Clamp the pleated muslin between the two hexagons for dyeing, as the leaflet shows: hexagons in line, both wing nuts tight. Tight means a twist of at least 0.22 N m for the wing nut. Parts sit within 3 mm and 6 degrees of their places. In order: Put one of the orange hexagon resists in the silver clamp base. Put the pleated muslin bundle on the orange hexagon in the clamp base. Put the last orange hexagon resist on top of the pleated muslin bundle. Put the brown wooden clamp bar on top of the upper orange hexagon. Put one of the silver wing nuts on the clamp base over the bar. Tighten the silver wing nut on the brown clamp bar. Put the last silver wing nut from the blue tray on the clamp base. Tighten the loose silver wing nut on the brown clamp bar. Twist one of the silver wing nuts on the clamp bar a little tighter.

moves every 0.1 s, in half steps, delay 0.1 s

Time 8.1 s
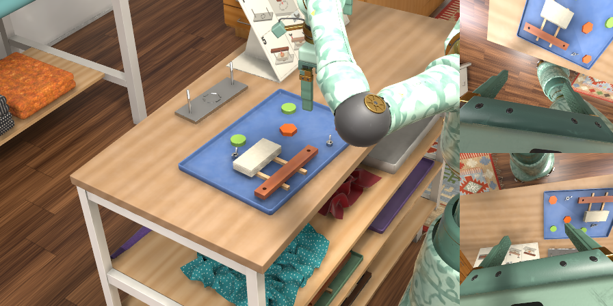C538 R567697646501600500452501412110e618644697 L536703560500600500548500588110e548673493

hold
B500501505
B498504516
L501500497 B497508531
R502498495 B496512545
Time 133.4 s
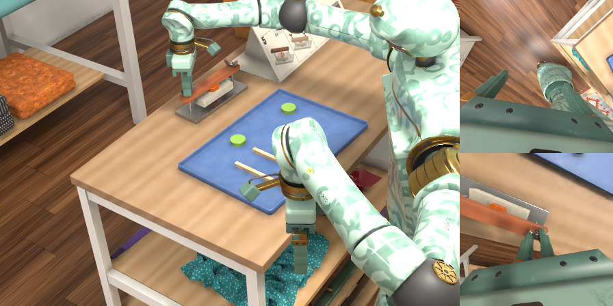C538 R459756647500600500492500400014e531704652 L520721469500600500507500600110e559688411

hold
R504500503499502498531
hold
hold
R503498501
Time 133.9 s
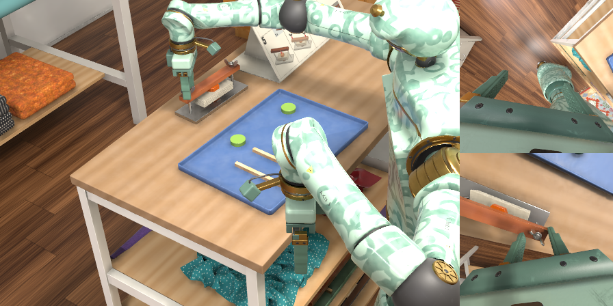C538 R459757648501600500491500400045e531704652 L520721469500600500507500600110e559688411

hold
R500498500501484502500
R500498500501460502500
R501498502500430500500
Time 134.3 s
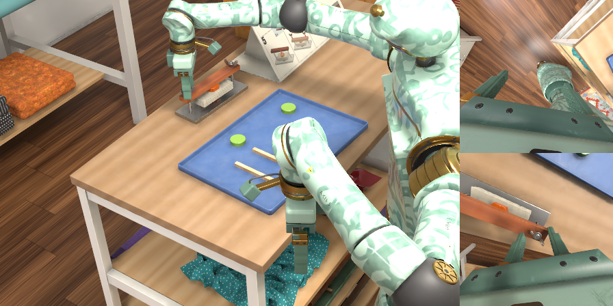C538 R459757648500600500500500400045e531704652 L520721469500600500507500600110e559688411

R501498502500406500500
R500498500500392500500
R500500500501388502500
R500500500501390502500
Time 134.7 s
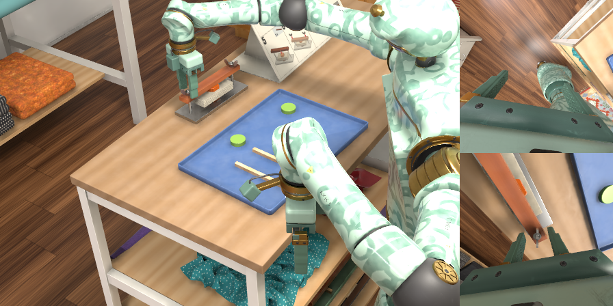C538 R459756648501600500565500424045e531702652 L520721469500600500507500600110e559688411

R501498502500390500500
R500498500500390500500
R500498500499388503500
R500498500499388503500
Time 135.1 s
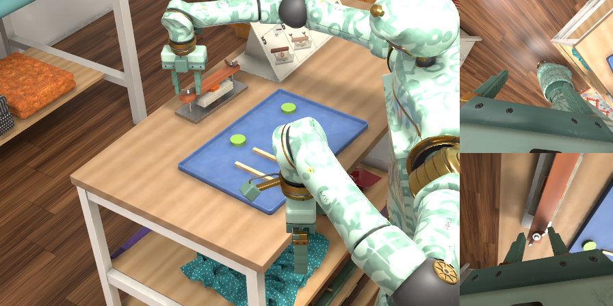C538 R459757648501600500600499498045e531700652 L520721469500600500507500600110e559688411

R500498500500388500500
R500500500500390500500
R499498498501390502500
R499498498501390502500
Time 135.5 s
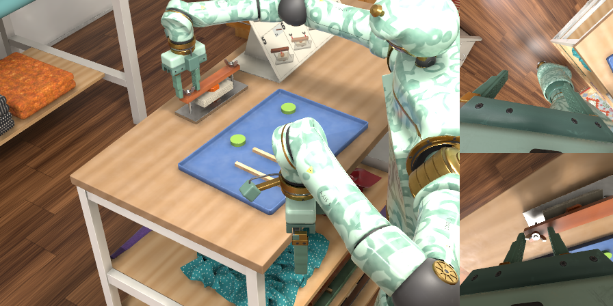C538 R459757648501600500569500573045e531698651 L520721469500600500507500600110e559688411

R502498499501390502500
R502500499498424501500
R500498500500466500500
R500498500
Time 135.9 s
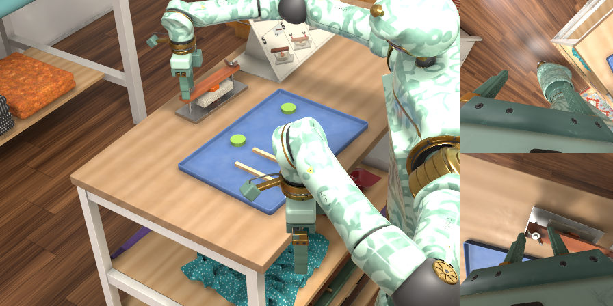C538 R459757648501600500509500600045e531697651 L520721469500600500507500600110e559688411

R502498499500500500460
R502500499500502500460
R500500500500502500469
hold
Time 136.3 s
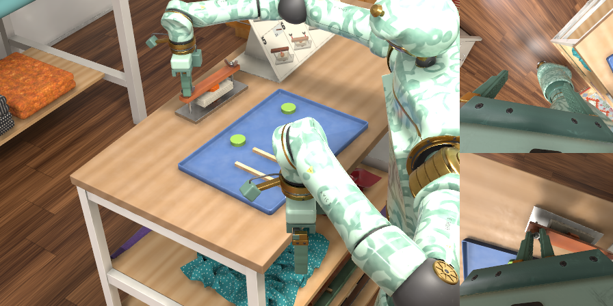C538 R459756648501600500508500600014e531697651 L520721469500600500507500600110e559688411

hold
R501500502500518500500
R501500502500544500500
R501500502500542500500
R501500502500522500500
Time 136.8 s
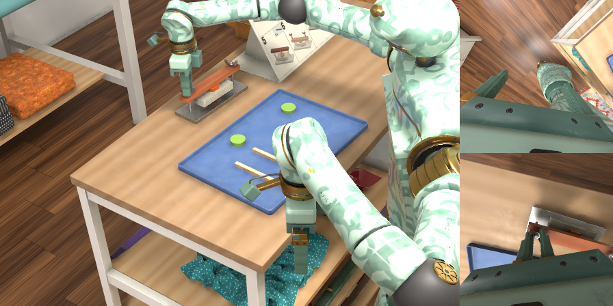C538 R459756648501600500522500597014e531697651 L520721469500600500507500600110e559688411

hold
hold
R501500502500502500531
hold
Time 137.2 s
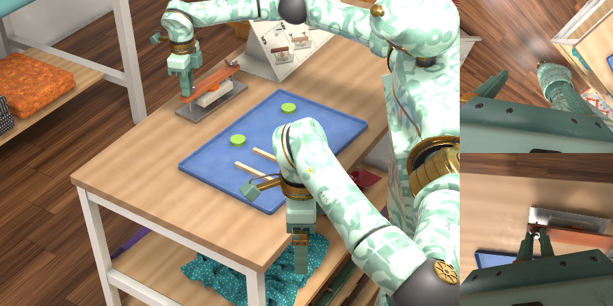C538 R459756648501600500531500595014e531697651 L520721469500600500507500600110e559688411

hold
hold
hold
hold
R500498500
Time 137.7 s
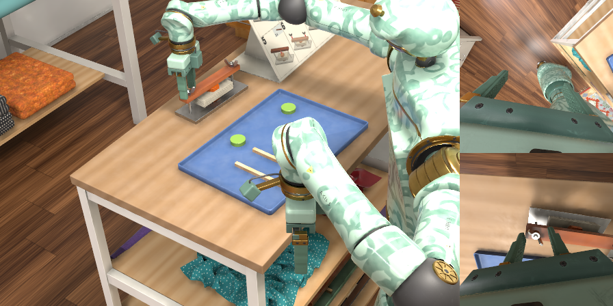C538 R459757648501600500531500595045e531698651 L520721469500600500507500600110e559688411

hold
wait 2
R502482499
R503468501
R505460504500490500500
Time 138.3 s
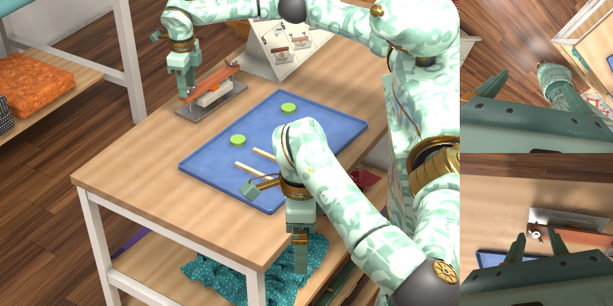C538 R459754648501600500531500595045e531697651 L520721469500600500507500600110e559688411

R509464509500480500500
R514478513498472501500
R516494516500466500500
R515498519500462500500
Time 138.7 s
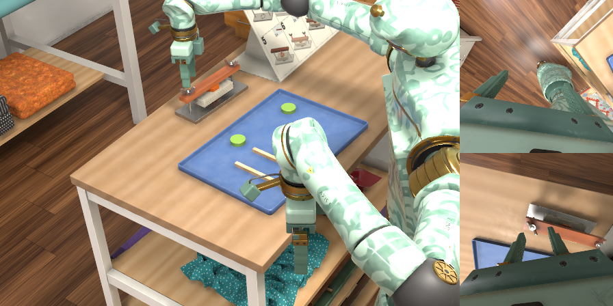C538 R461749650501600500515500599045e533693653 L520721469500600500507500600110e559688411

R514500517500462500500
R516500516500462500500
R519500517500462500500
R517500518500464500500
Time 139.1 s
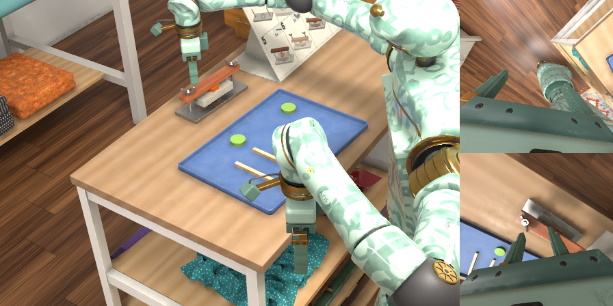C538 R463749653501600500490500599045e535692656 L520721469500600500507500600110e559688411

R516500516500464500500
R516500516500462500500
R516500516500462500500
R517500518500464500500
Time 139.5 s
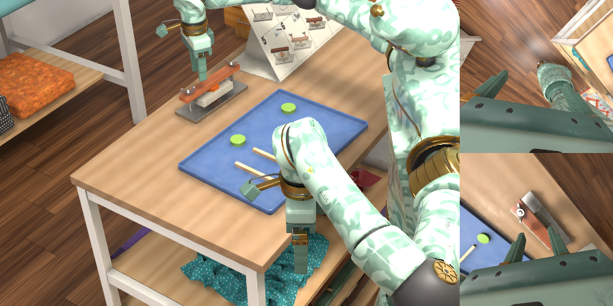C538 R467749657501600500462500592045e539692660 L520721469500600500507500600110e559688411

R517500518500464500500
R517500518500462500500
R516498516501462502500
R516498516499462503500
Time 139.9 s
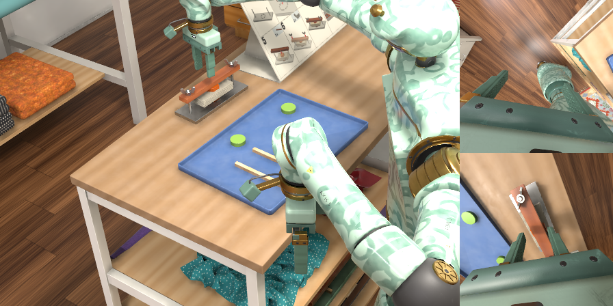C538 R470749662501600500435500576045e542692663 L520721469500600500507500600110e559688411

R517500518500462500500
R517502518499464498500
R516500516500464500500
R516500516500462500500
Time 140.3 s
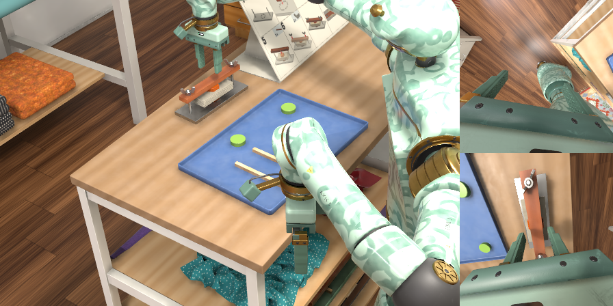C538 R474750665501600500416501554045e546691666 L520721469500600500507500600110e559688411

R517500518500462500500
R516500516500462500500
R516500516500464500500
R517500518500464500500
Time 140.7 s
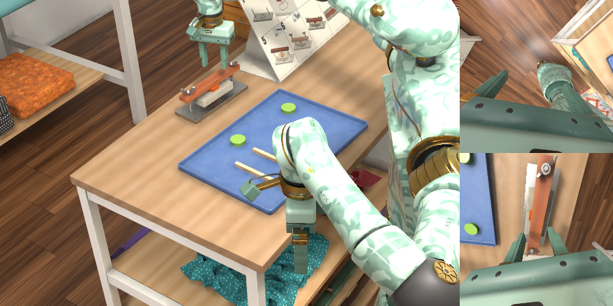C538 R477750669501600500404501528045e549691668 L520721469500600500507500600110e559688411

R516500516500464500500
R516500516500462500500
R516500516500462500500
R517500518500464500500
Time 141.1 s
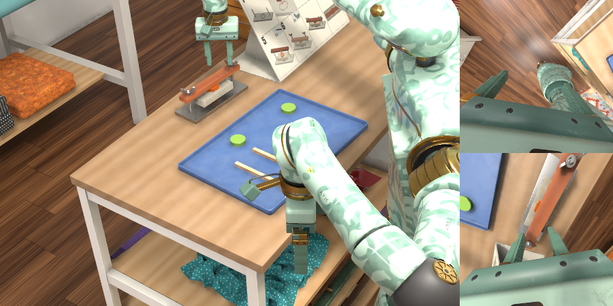C538 R480750673501600500400501500045e552691670 L520721469500600500507500600110e559688411

R517500518500464500500
R516500516501462502500
R516500516501462502500
R516500516500464500500
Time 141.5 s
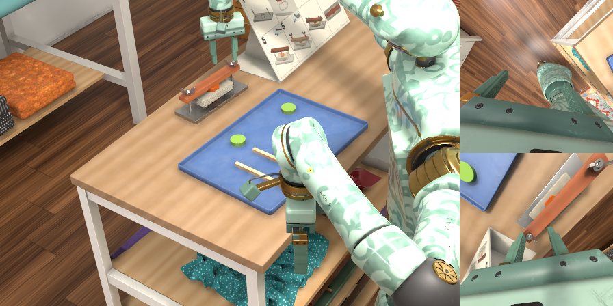C538 R484750677500600500404500471045e556691672 L520721469500600500507500600110e559688411

R516500516500464500500
R516500516500466500500
R513498516502468499500
R508498510502482499500
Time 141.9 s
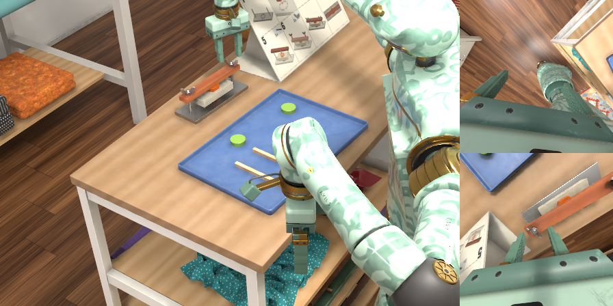C538 R487750680500600500415500447045e559691674 L520721469500600500507500600110e559688411

R504500503500494500500
R502500499
hold
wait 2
R500504500500492500500
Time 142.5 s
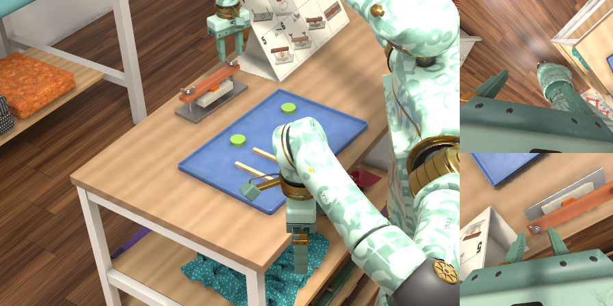C538 R487750681500600500419500442045e559691674 L520721469500600500507500600110e559688411

R500510500500482500500
R500518500500480500500
R501524502500482500500
R501524502500488500500
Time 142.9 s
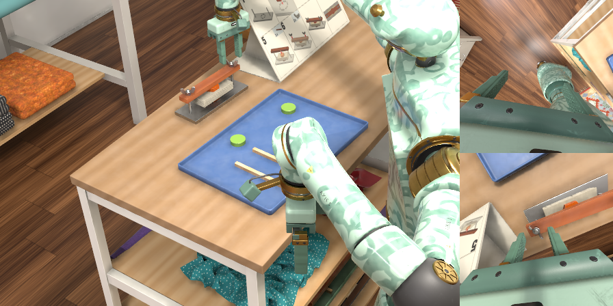C538 R487753681500600500425500434045e559692674 L520721469500600500507500600110e559688411

R500518500
R500510500
hold
hold
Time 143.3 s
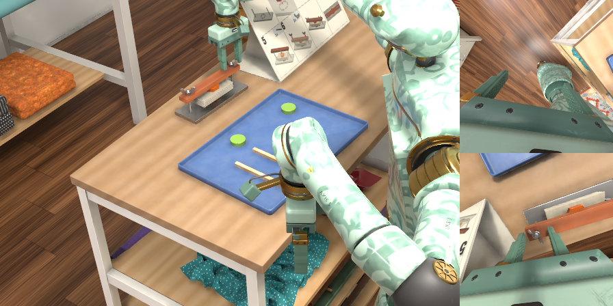C538 R487757681501600500429500430045e559694674 L520721469500600500507500600110e559688411

R502498499501500502460
R502498499501500502460
R500498500500500500466
hold
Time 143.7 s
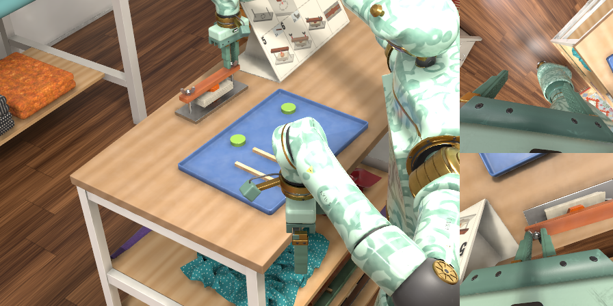C538 R487757681500600500429500430015e559694674 L520721469500600500507500600110e559688411

hold
hold
R501500502
R501502502500506500500
R500502500500522500500
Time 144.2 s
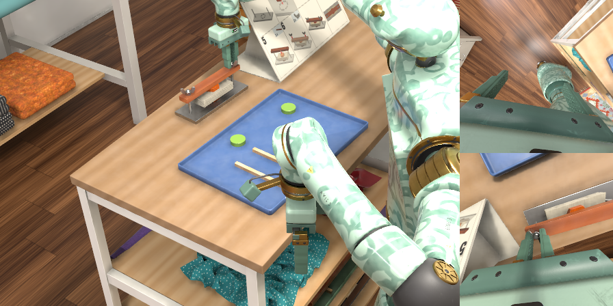C538 R487757681501600500429501430014e559694674 L520721469500600500507500600110e559688411

R500502500500538500500
R500502500500530500500
R500502500500514500500
hold
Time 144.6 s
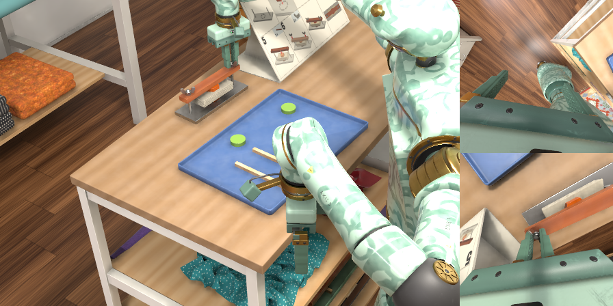C538 R487757681501600501417501444014e559694674 L520721469500600500507500600110e559688411

hold
hold
R500502500498534501500
R500502500498558501500
R500502500498544501500
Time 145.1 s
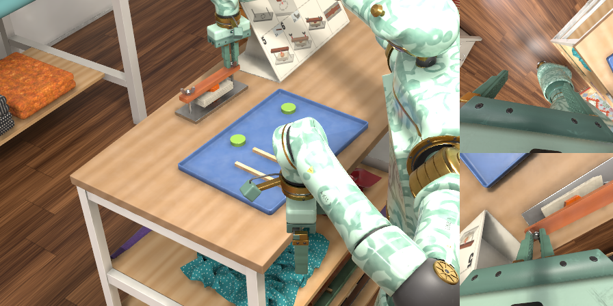C538 R487757681501600501412501452014e559694674 L520721469500600500507500600110e559688411

hold
hold
hold
R500502500498504501531
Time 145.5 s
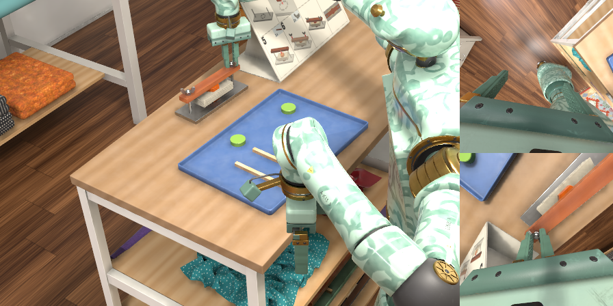C538 R487757681501600501405501468014e559694674 L520721469500600500507500600110e559688411

hold
hold
hold
hold
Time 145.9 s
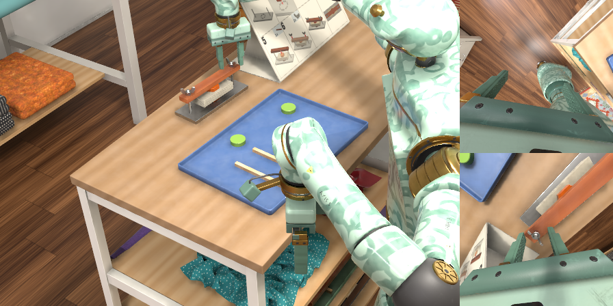C538 R487757681500600500405500469045e559694674 L520721469500600500507500600110e559688411

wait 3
R502502499
hold
hold
R502488499
R502472499
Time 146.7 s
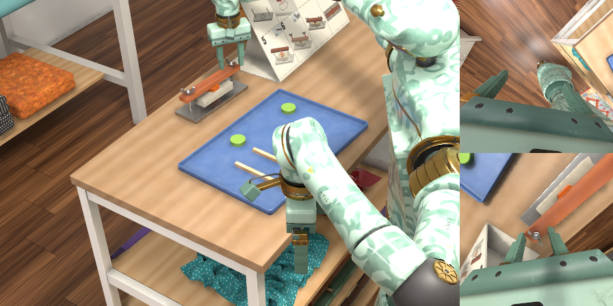C538 R487757681500600500405500470045e559695674 L520721469500600500507500600110e559688411

R503450498
R509432495500500500534
R522422486
R533420477
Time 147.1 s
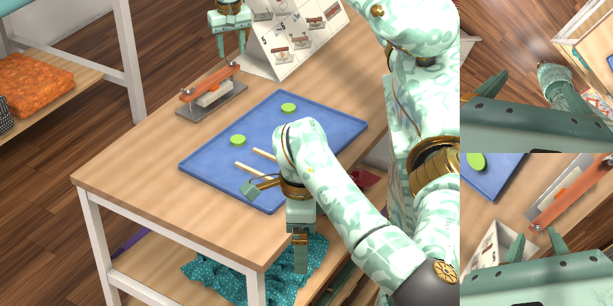C538 R489745680500600500405500469063e560691675 L520721469500600500507500600110e559688411

R537426472
R536434473
R528452480
R518470488
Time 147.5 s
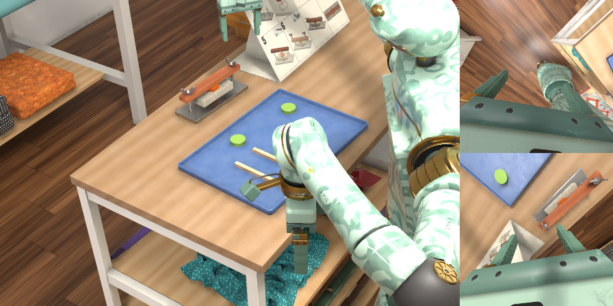C538 R496730675500600500405500470079e567686676 L520721469500600500507500600110e559688411

R509484495
hold
hold
hold
